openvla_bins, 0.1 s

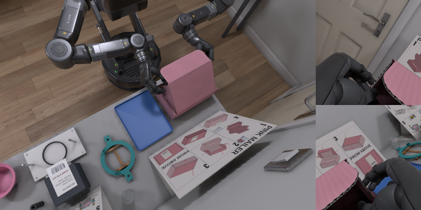R 26 -80 795, 78 56 29, -40 79 -46, 27, tips 15 26 125, 24 69 126, 6 67 125, -10 41 65, -22 40 58. L 215 -183 843, -1 100 5, -100 -1 7, 3, tips 18 -40 124, 22 -60 127, 4 -55 126, -12 -50 121, -27 -51 109. Base. Camera 851, 9 -31 -95

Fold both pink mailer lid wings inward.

128 128 128 128 128 128 67 128 128 128 128 128 128 128 128 128 128 128 128 128 128 128 128 128 128 128 128 128 0 128 128 128 128 128 128 128 128 128 128 128 128 128 128 128 128 128 128
